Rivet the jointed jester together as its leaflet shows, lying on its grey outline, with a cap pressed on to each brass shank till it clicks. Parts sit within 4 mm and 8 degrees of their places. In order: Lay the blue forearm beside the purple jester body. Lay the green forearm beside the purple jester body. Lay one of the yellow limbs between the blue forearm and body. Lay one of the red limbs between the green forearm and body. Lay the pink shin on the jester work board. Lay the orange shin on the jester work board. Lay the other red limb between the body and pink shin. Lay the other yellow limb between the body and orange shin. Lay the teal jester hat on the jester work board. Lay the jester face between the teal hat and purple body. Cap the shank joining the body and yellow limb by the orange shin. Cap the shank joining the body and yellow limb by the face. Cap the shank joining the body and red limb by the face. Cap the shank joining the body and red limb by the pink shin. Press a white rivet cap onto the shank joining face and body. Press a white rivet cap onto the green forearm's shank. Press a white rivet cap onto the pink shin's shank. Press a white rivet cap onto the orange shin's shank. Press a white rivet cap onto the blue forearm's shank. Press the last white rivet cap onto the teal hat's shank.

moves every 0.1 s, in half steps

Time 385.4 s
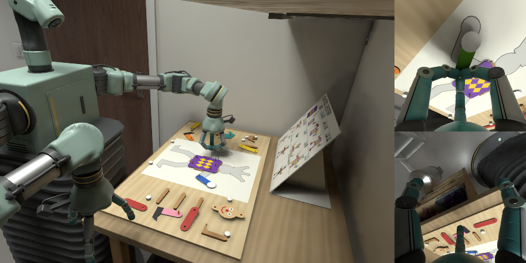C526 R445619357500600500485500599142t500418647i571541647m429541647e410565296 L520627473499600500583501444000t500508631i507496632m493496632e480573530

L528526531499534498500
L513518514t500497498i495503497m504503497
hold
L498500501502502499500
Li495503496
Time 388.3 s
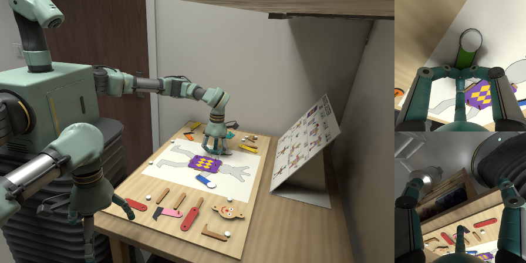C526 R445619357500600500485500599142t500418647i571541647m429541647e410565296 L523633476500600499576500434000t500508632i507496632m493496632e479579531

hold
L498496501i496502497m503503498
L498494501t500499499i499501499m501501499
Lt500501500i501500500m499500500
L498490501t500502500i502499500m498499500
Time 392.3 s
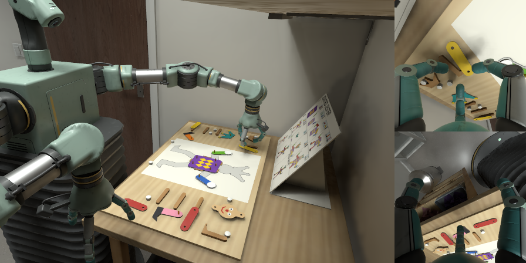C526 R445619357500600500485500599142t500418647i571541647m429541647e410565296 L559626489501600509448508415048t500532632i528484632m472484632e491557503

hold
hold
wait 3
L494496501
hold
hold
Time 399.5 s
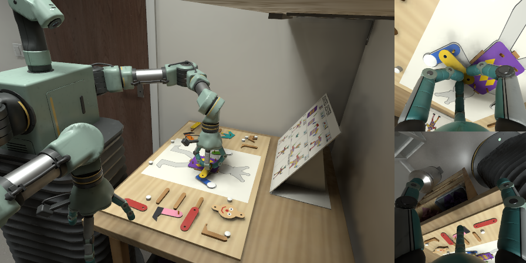C526 R445619357500600500485500599142t500418647i571541647m429541647e410565296 L514628439500600492424506565014t500521633i501499630m481487632e489557509

hold
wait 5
Lm502506498
hold
Lt500496498i499501499m505504498
Lt500498500i498501499
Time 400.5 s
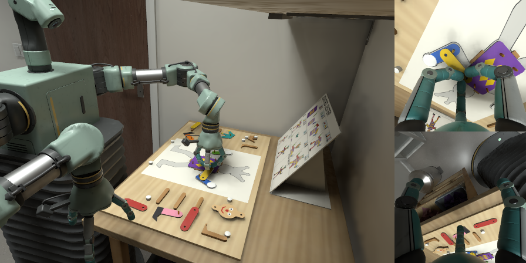C526 R445619357500600500485500599142t500418647i571541647m429541647e410565296 L514628439500600492424506565009t500517631i501499630m483493631e489557509

L499498503t500498502i502499503m501499502
Lt500496502i503498503m502500502
Lt500496501m502501502
Lt500495500m504502501
Lt500495500m504502500
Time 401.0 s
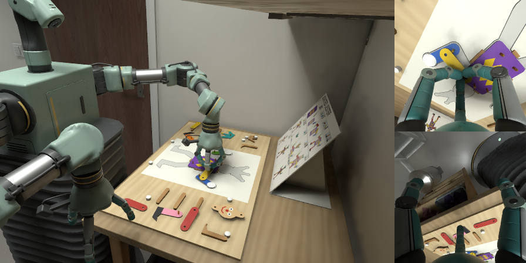C526 R445619357500600500485500599142t500418647i571541647m429541647e410565296 L514628439500600492424506565005t500512633i503498633m487493633e489557509

L498496501t500495500m505503500
Lt500495500m505503500
Lt500494500m505503500
L498492501504496498500t500508499i511495499m495497499
L502482499510490498500t500517499i518491499m487492499
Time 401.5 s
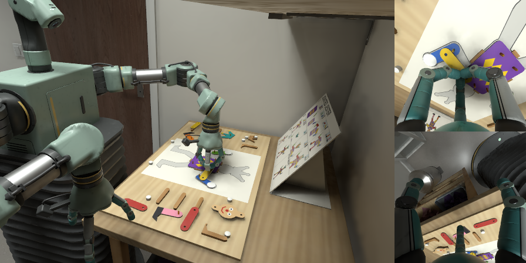C526 R445619357500600500485500599142t500418647i571541647m429541647e410565296 L514628439500600492424505565002t500509634i506495633m491495634e489557509

L503474496517484494500t500523499i522489499m481489499
L506476493525476492500
L505484491528474493500
L504494494527476496500
L501498497519484498500
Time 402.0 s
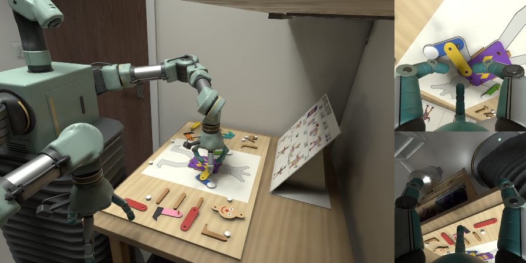C526 R445619356500600500485500599142t500418647i571541647m429541647e410565296 L516624438504599509415499552047t500532633i527485632m472484633e491549497

L500500500510492498500
hold
hold
hold
hold
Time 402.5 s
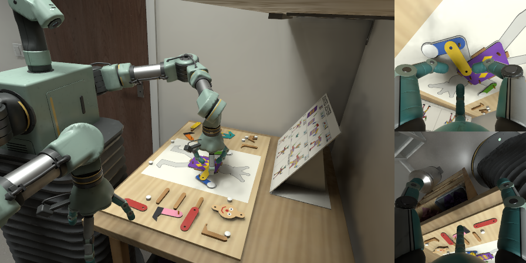C526 R445619357500600500485500599142t500418647i571541647m429541647e410565296 L516624438505599514413497549048t500532633i528484632m472484633e491547494

hold
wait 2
L498508501502498499500
L497518499
L498526501
L499526503
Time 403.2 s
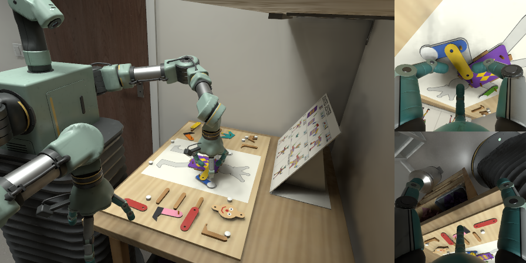C526 R445619356500600500485500599142t500418647i571541647m429541647e410565296 L516628437505599515412497548048t500532633i528484632m472484633e491549493

L500520504
L500514504
hold
L499502503
hold
hold
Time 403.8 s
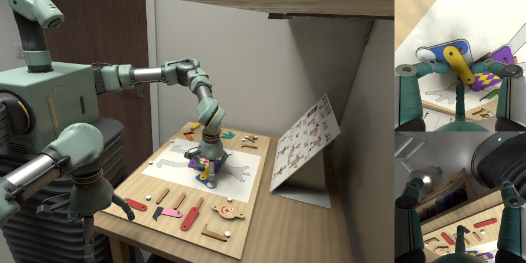C526 R445619357500600500485500599142t500418647i571541647m429541647e410565296 L516631438505599515412497548048t500532633i528484632m472484633e491552493

Lt500496500i495502500m505503500
hold
hold
Lt500494500i496502500m504502500
Lt500494500i496503500m504502500
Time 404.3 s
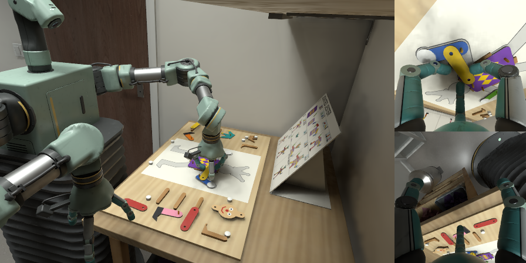C526 R445619357500600500485500599142t500418647i571541647m429541647e410565296 L516631438505599515412497548035t500526633i522487632m478487633e491552493

Lt500495500i496503500m504502500
Lt500502500i496503500m504503500
Li496503500m499500500
Li496503500
Li496503500m498499500
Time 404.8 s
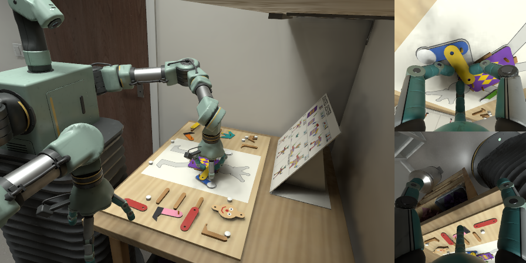C526 R445619357500600500485500599142t500418647i571541647m429541647e410565296 L516631438505599515412497548031t500526633i517490633m479488633e491551493

Li498501500
Lt500496498i498501498m504502498
Lt500495498i497502497m506503497
hold
Lt500495498i498504498m503502499
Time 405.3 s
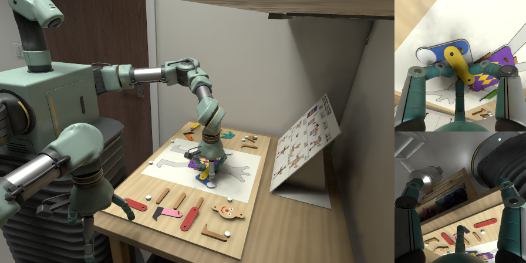C526 R445619357500600500485500599142t500418647i571541647m429541647e410565296 L516631438505599515412497548027t500526633i515489632m483489631e491552493

Lm501502500
Li498505498m500502500
L499496503
L497488504
L497472504
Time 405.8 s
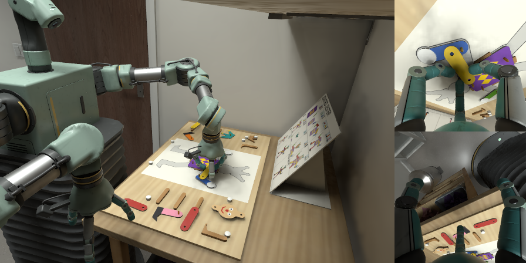C526 R445619357500600500485500599142t500418647i571541647m429541647e410565296 L516630438505599515412497548026t500526633i515489632m483489631e491551493

L494466505495510503500i498503498m501502499
L491474509483526506500
L488490512478536510500
L491504513478534510500
L493510508484526508500
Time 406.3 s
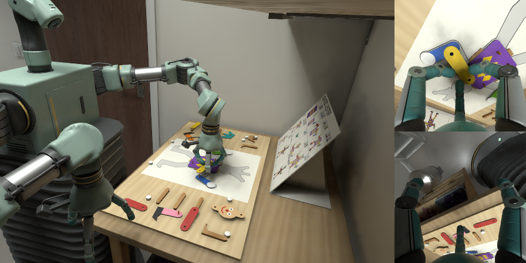C526 R445619357500600500485500599142t500418647i571541647m429541647e410565296 L515627439501600503423499564026t500526633i515489632m483489631e490552502

L497506504
hold
hold
hold
hold
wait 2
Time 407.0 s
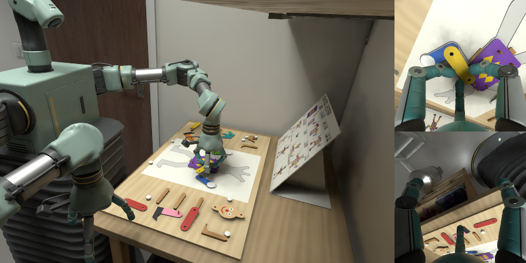C526 R445619357500600500485500599142t500418647i571541647m429541647e410565296 L515628439500600500426500567026t500526633i515489632m483489631e490555504

hold
L498502501504500505500
L498506501510500506500
L500508500510500506500
L498508501
L498506501
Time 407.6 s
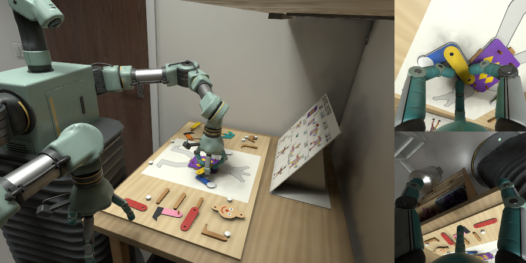C526 R445619356500600500485500599142t500418647i571541647m429541647e410565296 L515629439497600505426494567026t500526633i515489632m483489631e491555500

L497506504
L499506503
L499506503
L498506501
L498506501
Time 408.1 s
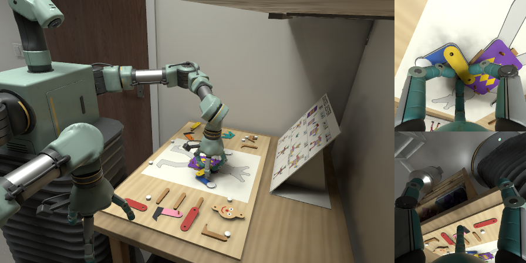C526 R445619357500600500485500599142t500418647i571541647m429541647e410565296 L515631439497600505426494567026t500526633i514489632m483489631e491556500

hold
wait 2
Lt500496498
Lt500498498i502502499m498500500
L496494502t500503500i508498501m493497501
L498490501t500507501i513495501m489495501
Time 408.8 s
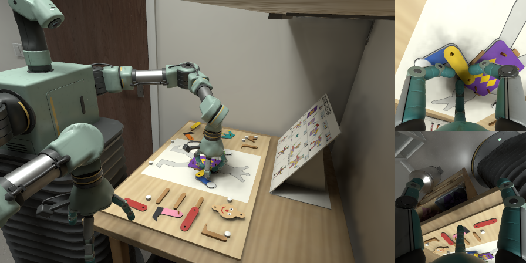C526 R445619357500600500485500599142t500418647i571541647m429541647e410565296 L515632439497600505426494567028t500526632i516489631m482489631e491557500

L497476499t500507500i512494501m490495501
L497464493t500504500i507496501m494497501
L491456471500496500500
L482456444501494497500i501500500
L474464413501488497500
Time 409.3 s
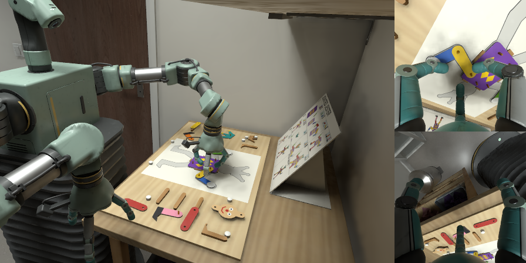C526 R445619357500600500485500599142t500418647i571541647m429541647e410565296 L513625434497600505425495566048t500532633i527484633m472484633e491552496

L467472389502486495500
L465482375502484495500
L465490370502484495500
L465496370502484495500
L463498371500486496500
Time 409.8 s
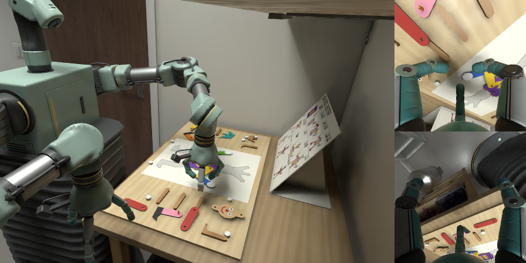C526 R445619356500600500485500599142t500418647i571541647m429541647e410565296 L507622408500600507418496557048t500532633i528484633m472484633e490547471

L464502378499486494500
L468506385501484493500
L472510403501484493500
L477512418502484495500
L482516444500488496500
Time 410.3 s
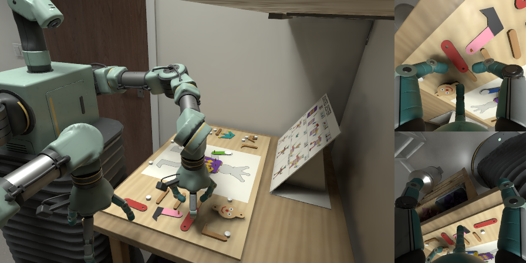C526 R445619356500600500485500599142t500418647i571541647m429541647e411565296 L501623383503600509411499547048t500532633i528484633m472484633e482550446

L487520464500490496500
L492516484
L497506495
hold
L499496503500500500500
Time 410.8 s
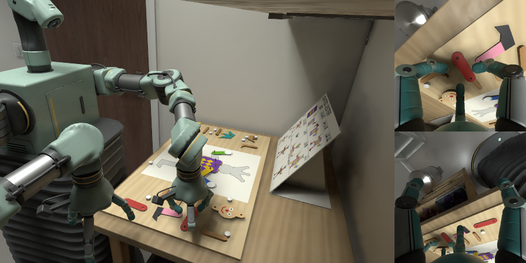C526 R445619357500600500485500599142t500418647i571541647m429541647e411565296 L499627378504599509409500542048t500532633i528484633m472484633e479552440

hold
hold
L497498504
hold
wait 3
L501506502
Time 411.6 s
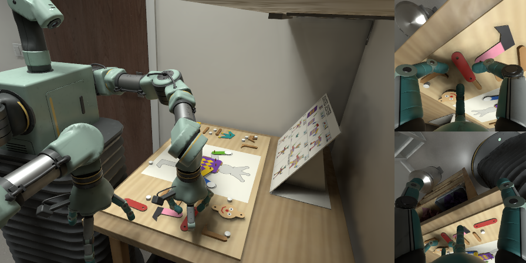C526 R445619356500600500485500599142t500418647i571541647m429541647e411565296 L499627378504599509409500542048t500532633i528484633m472484633e479552440

L501518502501500502500
L501526502
L500526504
L500520504
L498514505
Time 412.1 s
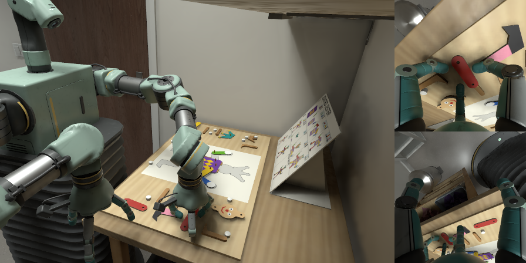C526 R445619356500600500485500599142t500418647i571541647m429541647e411565296 L500632378503599510409499542048t500532633i528484633m472484633e479556439

L497508504
hold
hold
hold
Rt500504500i497498500m503498500 L499496503t500496500i496502500m504502500
Rt500512500i490494500m510494500 Lt500495500
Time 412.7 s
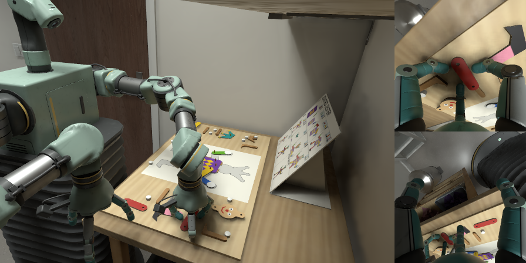C526 R445619356500600500485500599142t500421647i569540647m431540647e411565296 L500633378503599510409499542044t500530633i526485633m474485633e479557439

Ri490494500m510494500 Li496502500m504503500
Rt500510499i491495499m509495499 Lt500495500i496502500m504503500
Rt500506500i491495500m509495500 Lt500494500i496502500m504503500
Rt500505500i490495500m510495500 Li496502500m505502500
Rt500505500i490494500m510494500 Lt500501500i496502500m505502500
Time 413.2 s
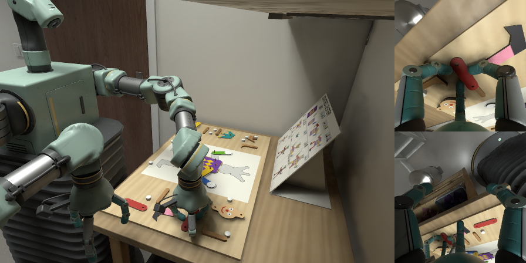C526 R445619357500600500485500599108t500435647i553531647m447531647e411565296 L500633378503599510409499542032t500524634i521487633m480488633e479557439

Rt500506500i490494500m510494500 Lt500502499i496503500m500500499
Rt500508500i490494500m510494500 Li496504499
Rt500508500i490494500m510494500 Li496503500
Rt500509500i490494496m510494496 Li496503500
Rt500509500i490494492m510494492 Lt500497499i499501499m502502499
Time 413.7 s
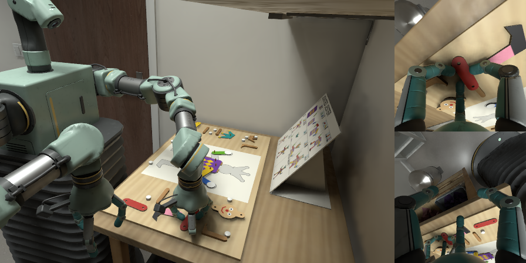C526 R445619356500600500485500599076t500447647i537521645m463521645e411565296 L500633378503599510409499542030t500527633i516490633m479488632e479557439

Rt500509500i489494487m511494487 Lt500495498i497502497m505503498
Rt500510496i490494489m510494489 Li498502497
Rt500512492i491495494m509495494 Li497503498
Rt500512489i491495498m509495498 Li498504498
Rt500512490i489494500m511494500 Lm501502500
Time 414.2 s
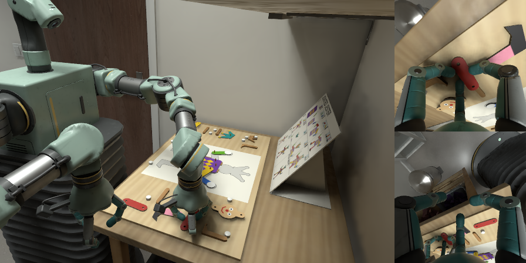C526 R445619356500600500485500599041t500465637i522513633m478513633e411565296 L500633378503599510409499542027t500526633i515489632m483489631e479557439

Rt500510494i495497500m505497500 Li499505498m500502500
Rt500507497i495497500m505497500
Rt500506499
Rt500505499i497498499m503498499
Rt500504500
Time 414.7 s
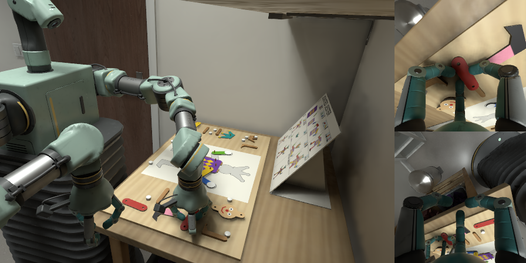C526 R445619356500600500485500599023t500476633i515509633m485509633e411565296 L500633378503599510409499542027t500526633i515490632m483489631e479557439

Rt500506500
Rt500505500
Rt500501500
Rt500501498i496498498m504498498
Rt500502500i500500501m500500501
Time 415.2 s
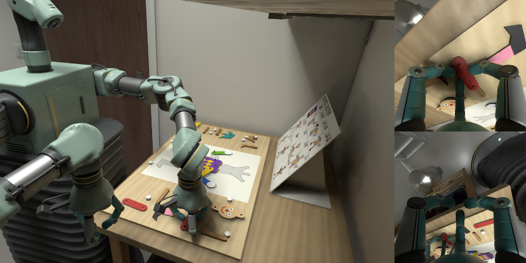C526 R445619356500600500485500599017t500481632i513508632m487508632e411565296 L500633378503599510409499542027t500526633i515490632m483489631e479557439

Rt500502499i498499499m502499499
Rt500503499i497499498m503499498
Rt500501500i501501500m499501500 Lt500495498i500505499m499503500
Rt500500501i502501501m498501501 L497492504
L499478507
L501462515500504500500
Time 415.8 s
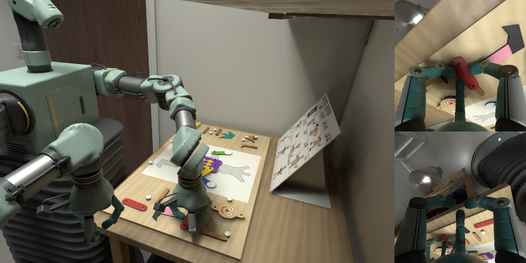C526 R445619356500600500485500599017t500483632i514508632m486508632e411565296 L500631379503599510410499543027t500526633i515490632m483490631e479556439

L507454543500522500500
R500496504 L513456574498548501500
R512496512 L521464605498576501500
R528496522 L525472623497594504500
R548496535 L528480633497602504500
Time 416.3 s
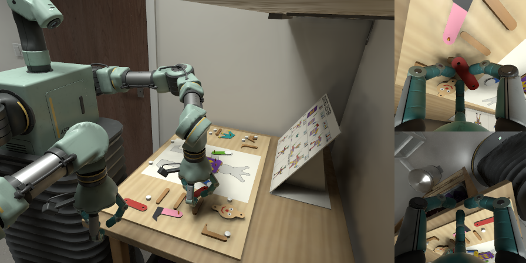C526 R448619358500600500485500599017t500483632i514508632m486508632e413565297 L504623397506600506439499579027t500526633i515490632m483490631e487551459

R564496547 L529486637497602504500
R583494558 L528492637499598503500
R596494567 L528494637501592502500
R605494572 L528496637502590504500
R608496575 L529498637502590504500
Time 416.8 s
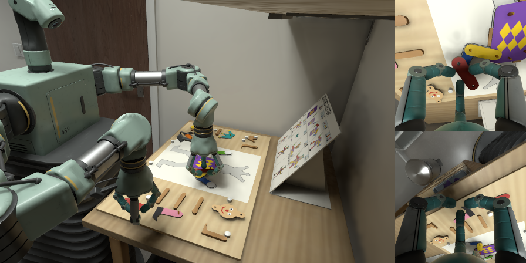C526 R468618372500600500485500599017t500483632i514508632m486508632e432565309 L511622426506600500506499600027t500526633i515490632m483490631e492557492

R605498572 L529500637502594504500
R596502567 L529500635502598504500
R583508558 L528502633502606504500
R566514546 L524504626504610503500
R546522531 L524508615504612503500
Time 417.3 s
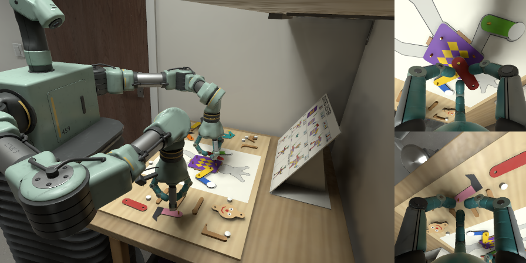C526 R487620385500600500485500599017t500483632i514508632m486508632e448565325 L517623455502600497574500567027t500526633i515490632m483490632e486566519

R526524518 L520510599505610502500
R512518507 L515512579505598502500e479540539
R504508503 L510514557504586500500e483538526
L506516537504564500500e490534511
L504514522502546499500
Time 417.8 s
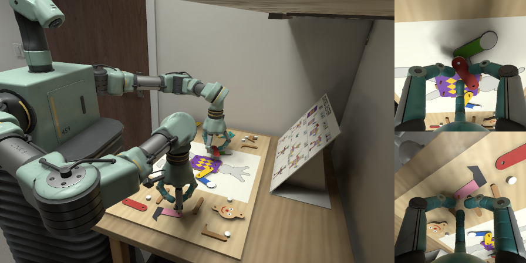C526 R490623387500600500485500599017t500483632i514508632m486508632e451567328 L520627470500600499600500508027t500526633i515490632m483490632e481573529

L500508509502526499500
hold
L497498499
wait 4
R496496497 L496496497
R495496498 L497496495
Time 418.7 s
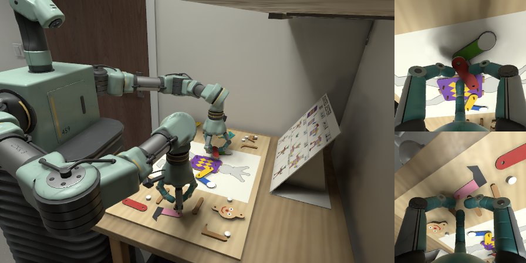C526 R490623387500600500485500599017t500483632i514508632m486508632e451567328 L521628471500600500600500500027t500526633i515490632m483490632e481575529

hold
hold
hold
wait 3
R501508497 L496500500499498494500
R504520498 L494502501499496489500
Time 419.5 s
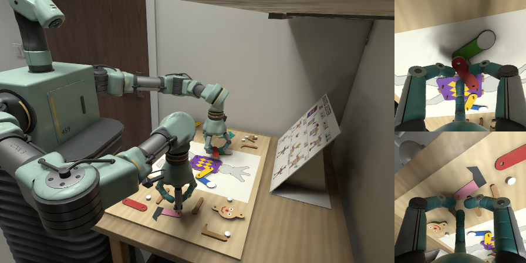C526 R490623386500600500485500599017t500483632i514508632m486508632e451567328 L521628470501600500600499500027t500526633i515490632m483490632e481575529

R504530498 L494504501
R504532498 L496504500
R501530497 L497506499
R499528498 L497506499
R499522498 L497506499
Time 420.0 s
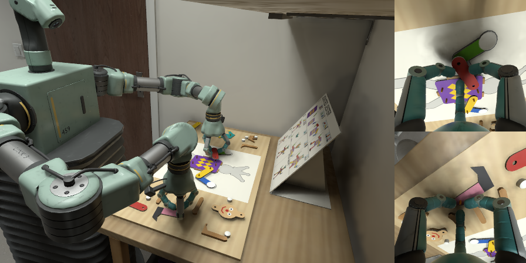C526 R491630386500600500485500599017t500483632i514508632m486508632e451572328 L520630471505600500600495502027t500526633i515490632m483490632e480577530

R497516499 L497504499
L497506499
L497506499
hold
hold
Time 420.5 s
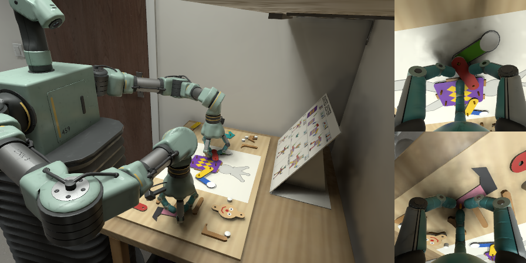C526 R491633386500600500485500599017t500483632i514508632m486508632e450573328 L520631471505600500600495502027t500526633i515490632m483490632e480578530

hold
Rt500504500i497498500m503498500 Lt500496497i500503499m499502500
Rt500505500i496498500m504498500 Lt500499499i500501500m500501500
Rt500505500i496498500m504498500 Lt500501500i501500500m499500500
Rt500504500i496498500m504498500 Lt500502500i502499500m498499500
Rt500504500i496498500m504498500 Lt500504500i504498500m496498500
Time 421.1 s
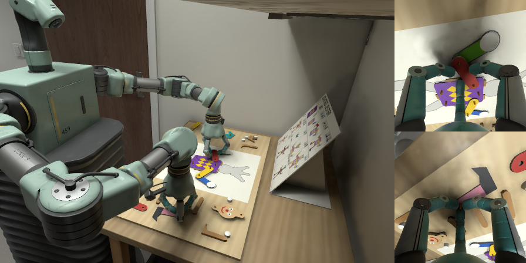C526 R491633386500600500485500599007t500488632i510506632m490506632e450573328 L520631471505600500600495502028t500527633i516490632m482490632e480578530

Rt500504500i496498500m504498500 Lt500504500i508495500m494496500
Rt500504500i496497500m504497500 Lt500501500m495497501
Rt500501499i499499499m501499499 Li506498501
Rt500503497i496497496m504497496 Lm498499501
Rt500505495i492496493m507496493
